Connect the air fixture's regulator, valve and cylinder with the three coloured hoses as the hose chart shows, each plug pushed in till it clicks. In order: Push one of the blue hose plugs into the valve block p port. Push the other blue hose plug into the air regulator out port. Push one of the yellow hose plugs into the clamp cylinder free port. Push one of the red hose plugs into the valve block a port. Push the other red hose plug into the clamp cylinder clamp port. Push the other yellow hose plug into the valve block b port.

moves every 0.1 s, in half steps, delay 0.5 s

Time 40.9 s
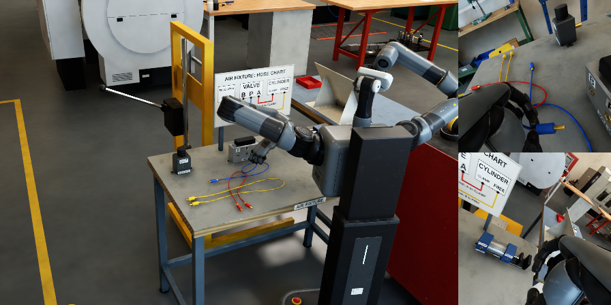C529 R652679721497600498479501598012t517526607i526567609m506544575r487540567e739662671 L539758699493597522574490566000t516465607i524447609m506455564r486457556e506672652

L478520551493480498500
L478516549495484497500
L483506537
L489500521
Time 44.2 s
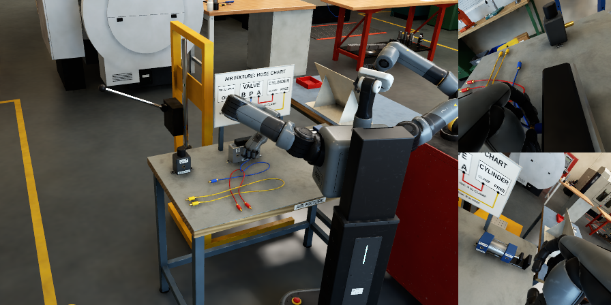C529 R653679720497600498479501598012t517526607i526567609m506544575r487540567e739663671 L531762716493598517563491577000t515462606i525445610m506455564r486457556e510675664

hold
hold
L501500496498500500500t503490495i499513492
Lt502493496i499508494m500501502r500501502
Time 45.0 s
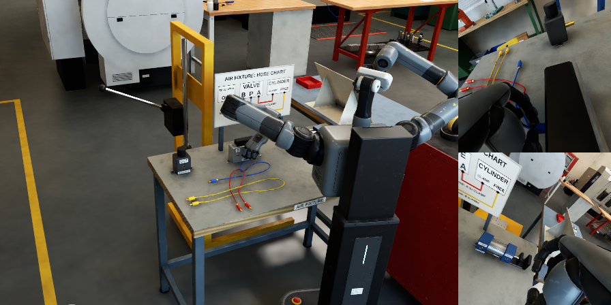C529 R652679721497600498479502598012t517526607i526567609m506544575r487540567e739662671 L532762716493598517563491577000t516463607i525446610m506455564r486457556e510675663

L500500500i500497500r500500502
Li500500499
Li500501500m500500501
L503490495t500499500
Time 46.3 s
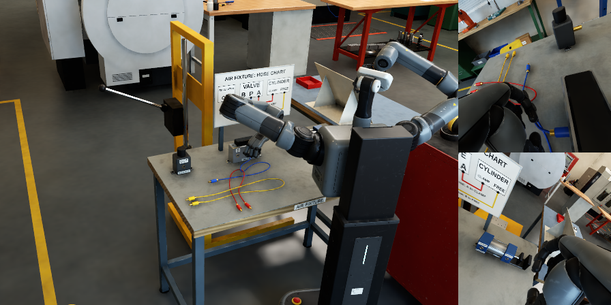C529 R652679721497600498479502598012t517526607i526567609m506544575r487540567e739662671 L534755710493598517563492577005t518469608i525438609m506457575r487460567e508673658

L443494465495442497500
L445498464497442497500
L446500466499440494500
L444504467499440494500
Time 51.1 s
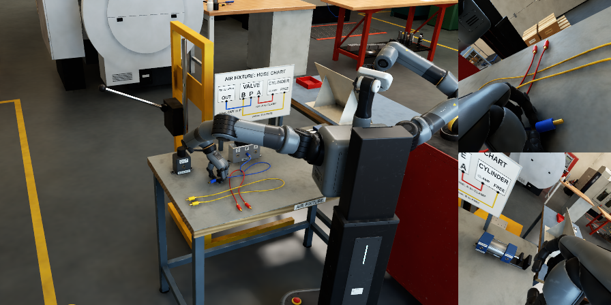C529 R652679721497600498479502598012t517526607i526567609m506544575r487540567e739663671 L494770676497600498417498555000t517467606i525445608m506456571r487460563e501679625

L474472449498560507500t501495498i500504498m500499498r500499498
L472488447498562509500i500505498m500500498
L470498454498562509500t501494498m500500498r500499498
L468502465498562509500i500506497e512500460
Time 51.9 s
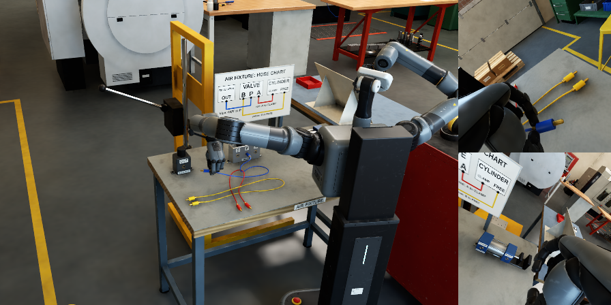C529 R652679721497600498479502598012t517526607i526567609m506544575r487540567e739663671 L487753663491600502464495593000t517466607i525446608m506455565r487458558e504675611

L462512514503562505500
L461512518505562505500e513502472
L462512520507556504500e512504474
L466512521505550505500e510502481
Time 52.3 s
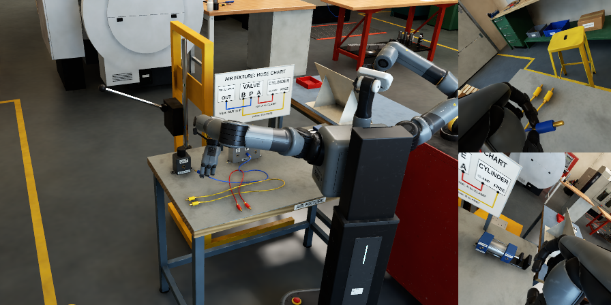C529 R652679721497600498479502598012t517526607i526567609m506544575r487540567e739663671 L480754659488599509512493599000t517465607i525447608m506455564r486457557e507675603

L475508517505536503500
L486506510504522501500
hold
L500500500500502502500
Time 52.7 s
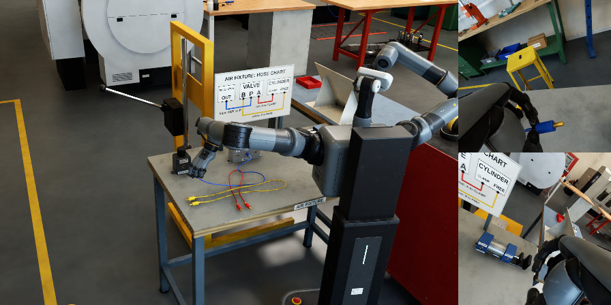C529 R652679721497600498479502598012t517526607i526567609m506544575r487540567e739663671 L471757662491598517556491583000t516465607i525447608m506455563r486457557e510674597

L500500500
hold
L499502502
L496504509495496497500
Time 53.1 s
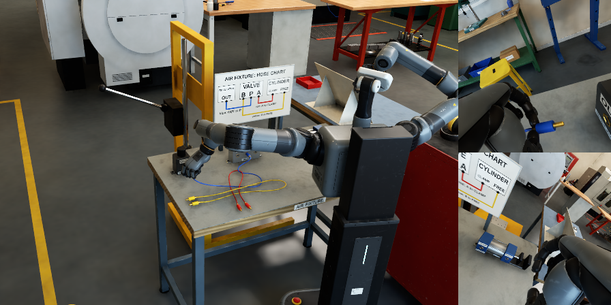C529 R652679721497600498479502598012t517526607i526567609m506544575r487540567e739663671 L466758665494597522574490567000t516465607i525447608m506455563r486457557e512674594

L493510520491494496500
L487518538484490494500
L482522552480486493500
L482516550486492495500
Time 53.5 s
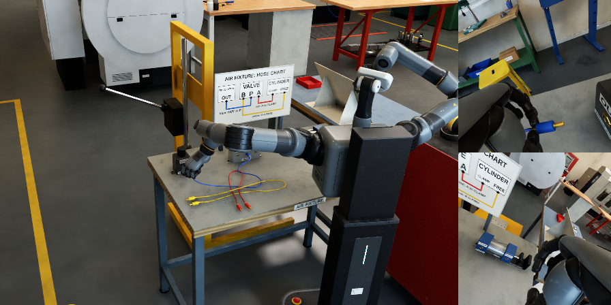C529 R652679721497600498479501598012t517526607i526567609m506544575r487540567e739663671 L466758666493597522574490566000t516465607i525447608m506455563r486457557e512674594

L487506536495498497500
L493498520
L496496509
L496498507
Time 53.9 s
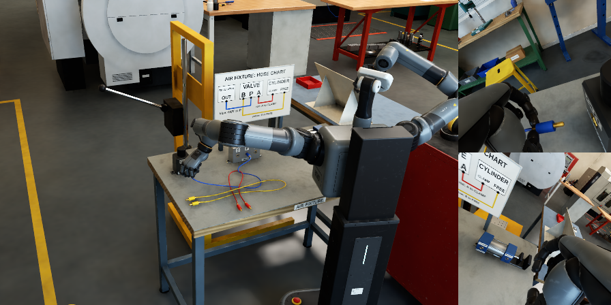C529 R652679721497600498479501598012t517526607i526567609m506544575r487540567e739663671 L464761671496599512569494572000t516465607i525447608m506455563r486457557e507674604

L496500509
L497500511
L495498512
L495496514
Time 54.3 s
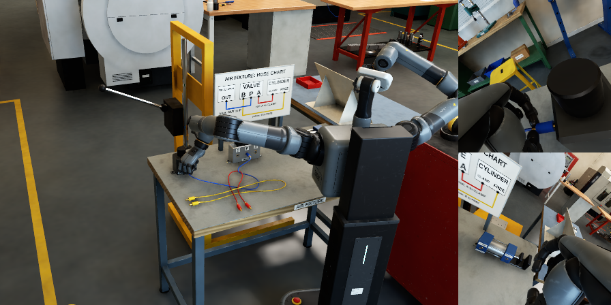C529 R652679721497600498479501598012t517526607i526567609m506544575r487540567e739663671 L461763678498600508568496574000t516465607i525447608m506455563r486457557e503676616

L495498514
hold
hold
L497500511t502493497i499508496
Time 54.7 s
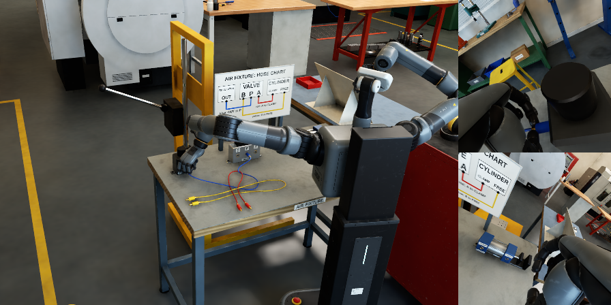C529 R652679721497600498479501598012t517526607i526567609m506544575r487540567e739663671 L461763679498600508567496574000t516465607i525447609m506455563r486457557e502676618

L496500516t503490496i499511494
L495500520
L495500522t503490495
L496500524i499512493
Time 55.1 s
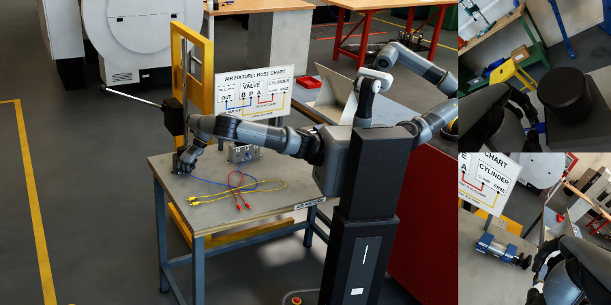C529 R652679721497600498479501598012t517526607i526567609m506544575r487540567e739663671 L460762680498600508567496574000t516464607i525446609m506455563r486457557e502676619

L496500524
hold
R500502506
hold
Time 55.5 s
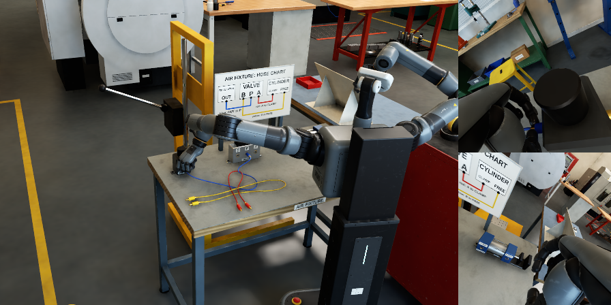C529 R652679720497600498479501598012t517526607i526567609m506544575r487540567e739663671 L459762681497600508567496574000t515463607i525446609m506455563r486457557e502676620

hold
L499500519
L500500515
L502500510
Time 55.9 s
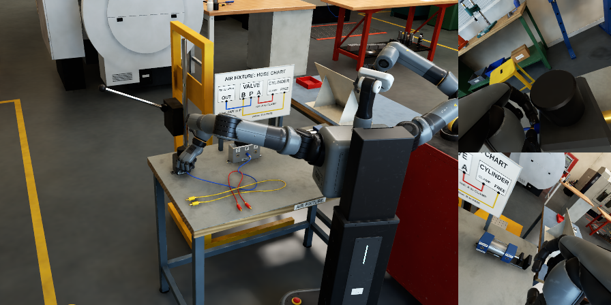C529 R652679720497600498479501598012t517526607i526567609m506544575r487540567e739663671 L459762682497600508567496574000t515463606i525446609m506455563r486457557e502677622

L503500505
R497502505 L504500501
L506500499
R500500502 L504500499
L503500497
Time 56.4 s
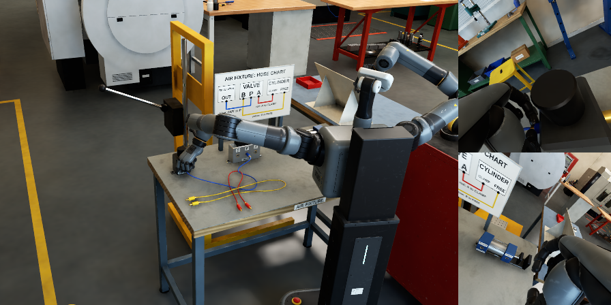C529 R653679720497600498479501598012t517526607i526567609m506544575r487540567e739663671 L459762682497600508567496574000t515463606i525446609m506455563r486457557e502676621

R500500500 L503498497500500500500
hold
L500500500 B500500500
hold
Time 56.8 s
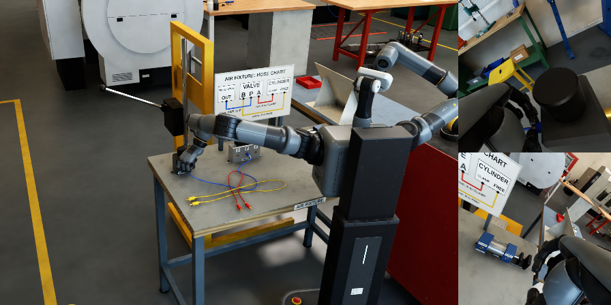C529 R652679721497600498479502598012t517526607i526567609m506544575r487540567e739663671 L460762682497600508567496574000t516463606i525446609m506455563r486457557e502676620

hold
hold
hold
hold
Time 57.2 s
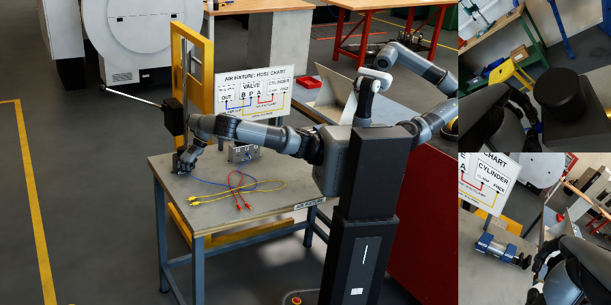C529 R652679721497600498479502598012t517526607i526567609m506544575r487540567e739663671 L460762681498600508567496574000t516463606i525446609m506455563r486457557e502676619

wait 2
Lt503490496
L500500500t503492497i499510494m500500501r500500501
Lt502498499i500502497m500501505r500502504
Lt502504500i501495499m500499508r500501505
Lt501505501i501493500m500500509r500502507
Lt501505501i501493500m500500507r500500506
Lt500504501r500501504
Lt500502500i500499500
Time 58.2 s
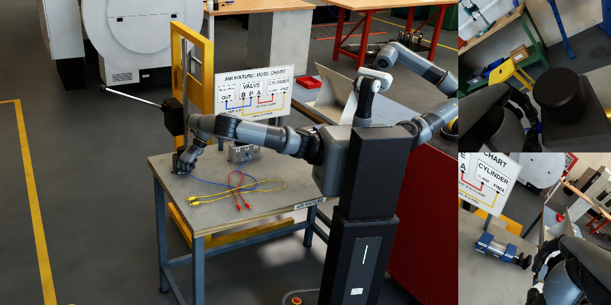C529 R652679721497600498479502598012t517526607i526567609m506544575r487540567e739663671 L460762681498600508567496574000t516463607i525446609m506455563r486457557e502676620

Lt501500500
L503494495t500499500
L507484488
L511470479
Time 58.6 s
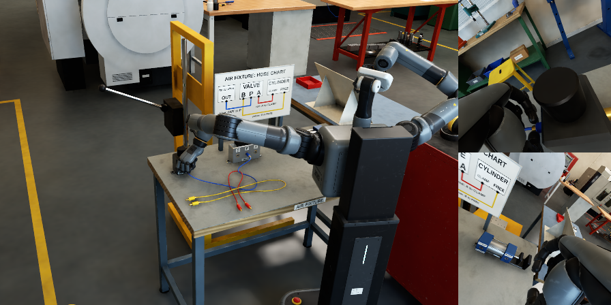C529 R652679721497600498479502598012t517526607i526567609m506544575r487540567e739663671 L460762681498600508567496574003t517468607i525439609m506456573r487459565e502676620

L516458465t500501500i500499500
L520454456498494500500t500505500i500495500
L521456451498484500500
L519454452500470498500
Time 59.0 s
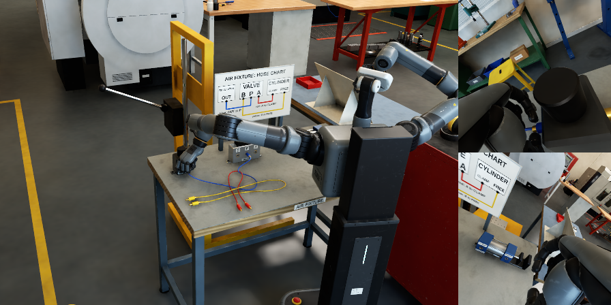C529 R652679721497600498479502598012t517526607i526567609m506544575r487540567e739663671 L460762681497600508567496574005t518469608i525438609m506456575r487460566e502676619

L517448452500454498500
L515446455498444499500
L512450460498442499500
L511460462497442497500
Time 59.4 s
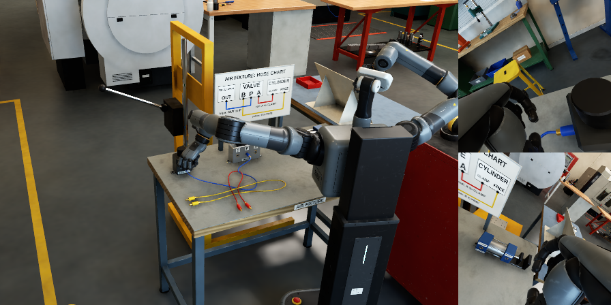C529 R652679721497600498479502598012t517526607i526567609m506544575r487540567e739663671 L463754674497600508566496575007t517470608i525437609m506456575r487460566e505674610

L509470465497442497500
L509480465498440499500e505486503
L509492465500440498500e509476502
L509504463499442496500e509478502
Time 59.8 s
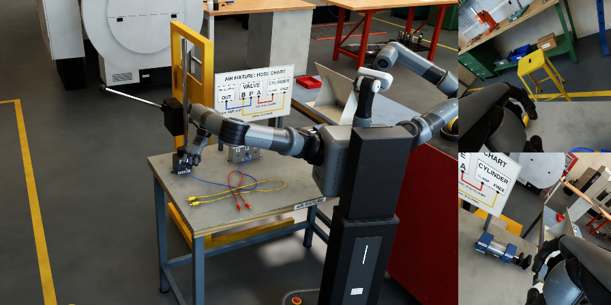C529 R652679721497600498479502598012t517526607i526567609m506544575r487540567e739663671 L467743664495600506540496592012t517473608i526433609m506456575r487460566e508673603

L509514463499444496500
L509526465500444498500
L509536465500442498500
L509550465501446498500
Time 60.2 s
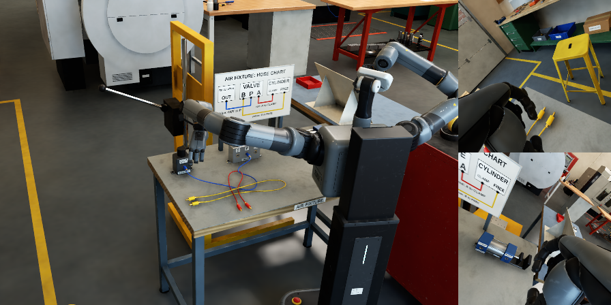C529 R652679721497600498479502598012t517526607i526567609m506544575r487540567e739663671 L470735655494600503496497600012t517474608i526433609m506456575r487460566e509671603

L508566467501452498500
L505576478500466498500
L502576491
L500560498502498500500
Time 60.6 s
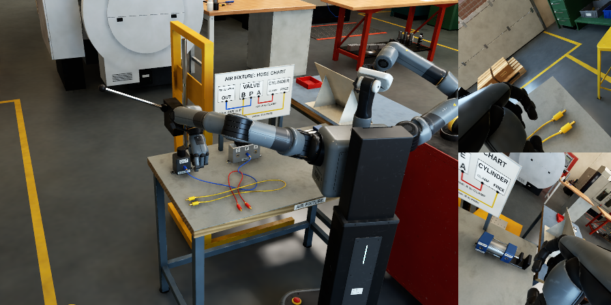C529 R652679721497600498479502598012t517526607i526567609m506544575r487540567e739663671 L472738647495600499453498588012t517474608i526433609m506456575r487460566e510668602

L500538500
L502518500
L502506500
hold
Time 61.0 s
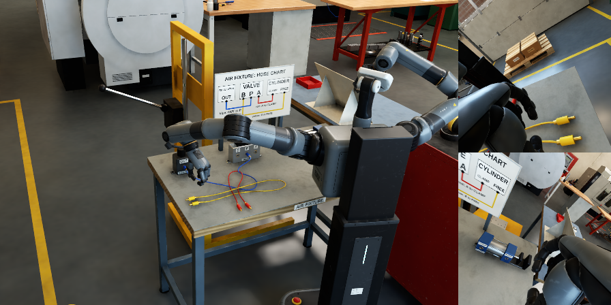C529 R652679721497600498479501598012t517526607i526567609m506544575r487540567e739663671 L474752640496600497425499566012t517474608i526433609m506456575r487460566e510669603

L500500500
hold
L500506502500498500500
L501516504500494500500
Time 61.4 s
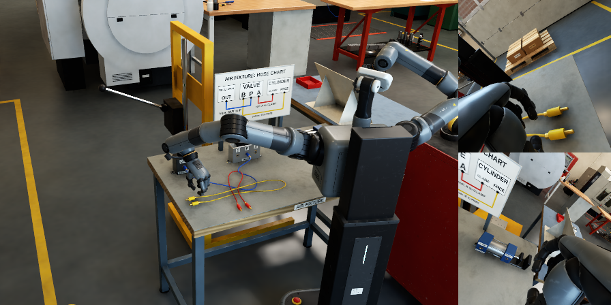C529 R652679721497600498479502598012t517526607i526567609m506544575r487540567e739663671 L474762640496600498424499565012t517474608i526433609m506456575r487460566e508670606

L501528504500494500500
L499536502500496500500
L500534502
L500524500
L500512500
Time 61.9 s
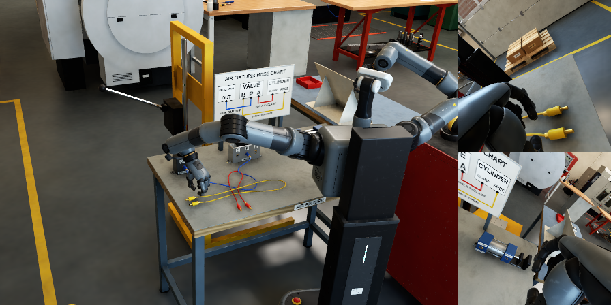C529 R652679721497600498479502598012t517526607i526567609m506544575r487540567e739663671 L474762640496600498424499565012t517474608i526433609m506456575r487460566e508671606

hold
hold
hold
L495502497500496500500i500499501
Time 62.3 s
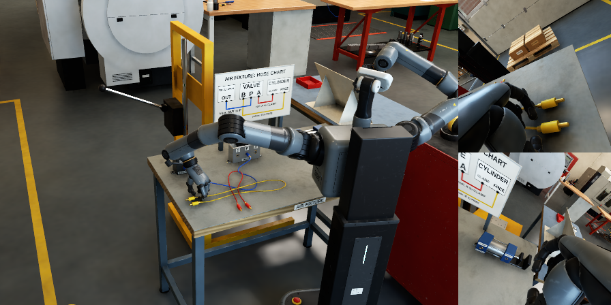C529 R652679721497600498479502598012t517526607i526567609m506544575r487540567e739663671 L474769641497600498422499562012t517474608i526433609m506456575r487460566e506673609

L491500496500492500500
L491498496500492500500t500501500
L493500496t500497500i500502501
Lt500495500i499505500
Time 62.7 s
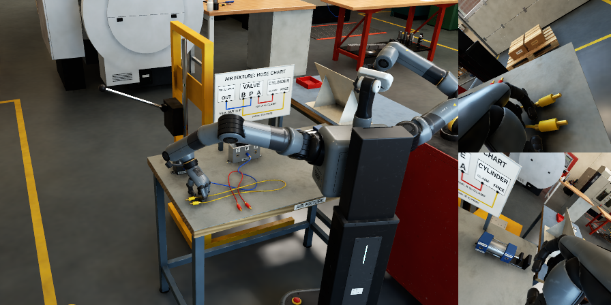C529 R652679721497600498479501598012t517526607i526567609m506544575r487540567e739663671 L474770641497600498422499562012t517474607i526434608m506456575r487460566e505673610

hold
Li499505500
Li499505500
Lt500499500i499505500
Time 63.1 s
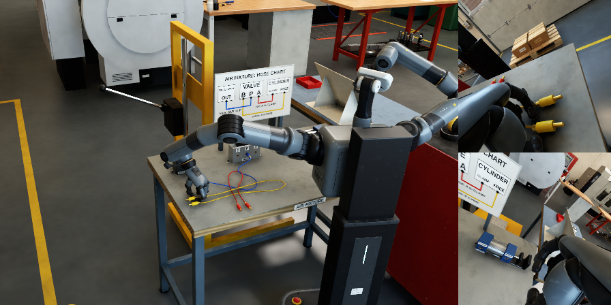C529 R652679721497600498479502598012t517526607i526567609m506544575r487540567e739663671 L473770640497600497419499559013t517474607i526433609m506456575r487460566e505673610

Lt500498500i500505500
Lt500497500i500505500
Lt500501500i500501500
Lt501499499i500502499m500500499
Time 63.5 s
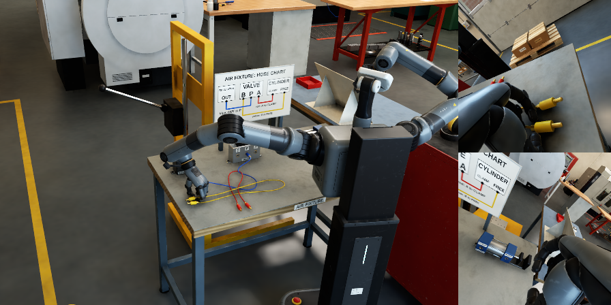C529 R652679721497600498479501598012t517526607i526567609m506544575r487540567e739663671 L472770640497600497419499559005t517469608i525439609m506456575r487460566e505673610

Lt501496498i500503497m500500497r500500497
Li500504498
L500498500t500497499i500502499m500500497r500500497
L500486500500502500500i500502500m500500497r500500497
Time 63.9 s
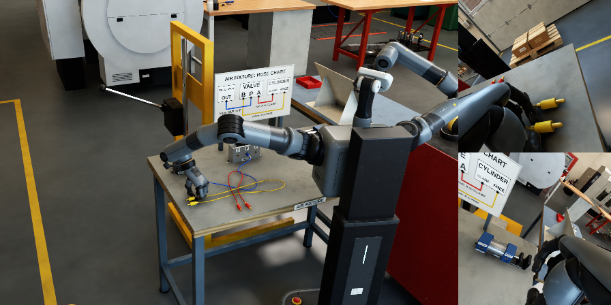C529 R652679721497600498479501598012t517526607i526567609m506544575r487540567e739663671 L472770640497600497419499559001t517468608i525444609m506456575r487460566e505673610

L502472500500504500500m500500497r500500497
L504450501500510502500i500503499m500500497r500499498e511492472
L512430507500518502500m500500497r500499498
L538430525500530502500t501497499
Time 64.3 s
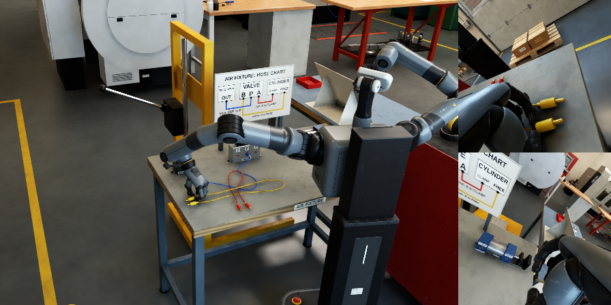C529 R652679721497600498479502598012t517526607i526567609m506544575r487540567e739663671 L472770640497600497419499559000t517466607i525446608m506456572r487460564e505673610

L565442545499540502500t501496499i500504498m500500498r500499498
L589464564497544503500t501495499m500500498
L599482574497546505500t501495498i500505497m500499498r500499498
L604490576499548504500t501494497m500499498
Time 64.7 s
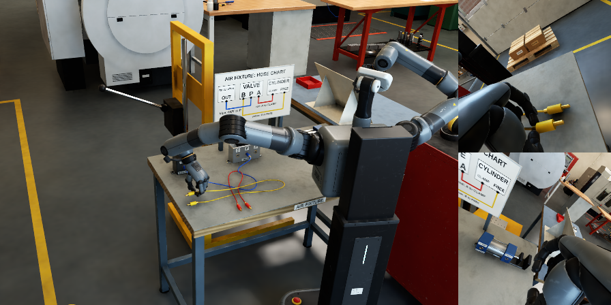C529 R652679721497600498479502598012t517526607i526567609m506544575r487540567e739663671 L473762641496600498423498563000t517466607i525446608m506456568r487459561e507672607

L604492574499546502500t501494497i499506497
L603492573499544502500r500499499
L604494574501542504500t502493498
L606496574503538503500
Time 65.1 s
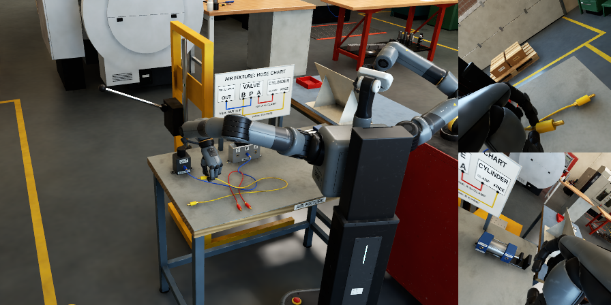C529 R652679721497600498479502598012t517526607i526567609m506544575r487540567e739662671 L488751652493600499446497584000t517466607i525446608m506456565r487458558e510669602

L604498574503534503500
L603500573503532503500e490534614
L606502574502530501500e506530629
L604502574502528501500
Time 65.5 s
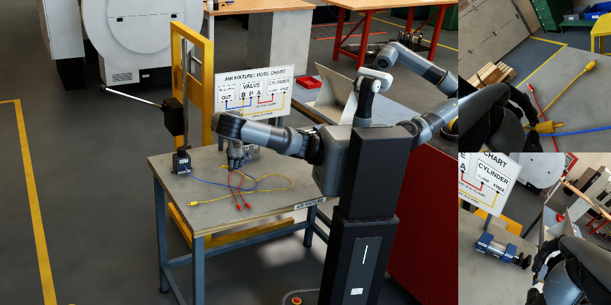C529 R652679721497600498479501598012t517526607i526567609m506544575r487540567e739662671 L511749669489599502479496598000t516465607i525447608m506455564r486457557e505672612

L604504574503526503500
L603506573503524503500e548520624
L605506572504522501500e567492617
L605508572504520501500e586472610
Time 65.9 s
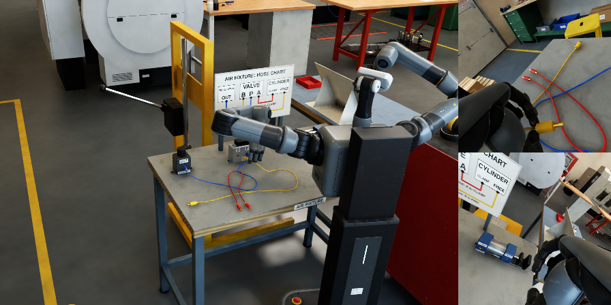C529 R652679721497600498479501598012t517526607i526567609m506544575r487540567e739662671 L534749686487599507505494600000t517465607i525447608m506455564r486457557e501679635

L604508574505518503500e596474599
L601510573505518503500e602478585
L598510570504518501500e601492571
L584510563504514499500e588504554
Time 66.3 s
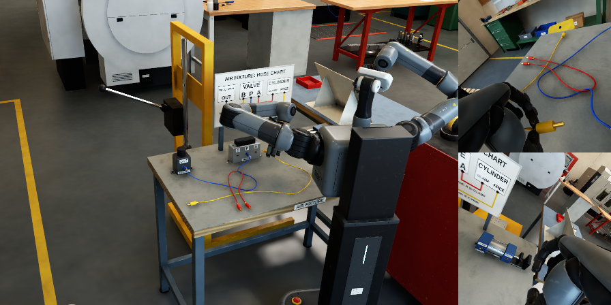C529 R652679721497600498479501598012t517526607i526567609m506544575r487540567e739663671 L557750703486599510525493597000t517465607i525447608m506455564r486457557e508685664

L571508550504510499500e576500538
L548504535504508499500e557490522
L526504522e536490511
L511502510e513494503
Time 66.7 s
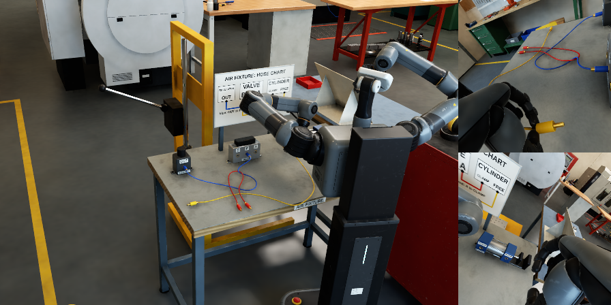C529 R652679721497600498479502598012t517526607i526567609m506544575r487540567e739663671 L579752720485598515539492592000t517465607i525447608m506455564r486457557e529680687

Le500500500
hold
hold
B500500499
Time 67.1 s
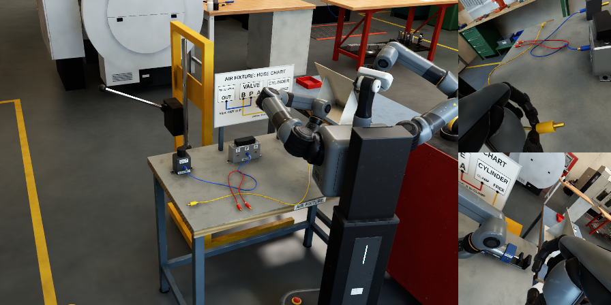C529 R652679721497600498479502598012t517526607i526567609m506544575r487540567e739662671 L593754730485597518546491589000t517465607i525447608m506455564r486457557e547679697

B500500490
B500500475
L502500501500502500500 B500500457
R506498499 B500500444
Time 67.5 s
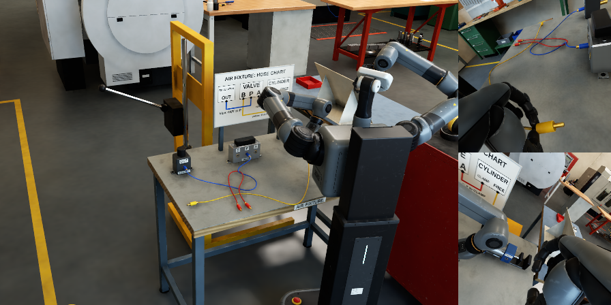C529 R652679721497600498479502598012t517526607i526567609m506544575r487540567e739662671 L594754730486597518545490589000t517465607i525447608m506455564r486457557e549679697

L506498499500500502500 B500500436
B500500434
R500500498 B500500437
B500500446
